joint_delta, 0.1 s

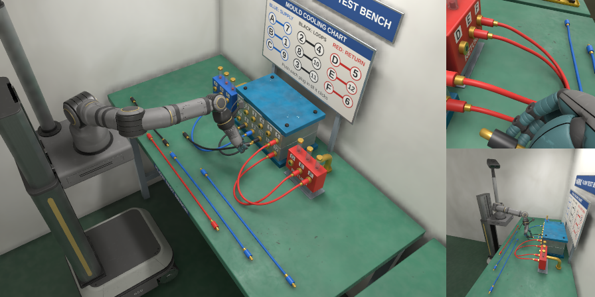R joints 75 73 75 85 80 -68 -42, 540 -311 117, 53 13 -84, -32 -89 -33, 11, tips 14 29 104, 21 53 105, 6 51 105. Torso joints 594. Base. Camera -95 -1159 1190, 37 58 -72, 84 -54 0

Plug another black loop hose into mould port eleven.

R434527466420464535429489t502517494i498491497m500492496 B500500500
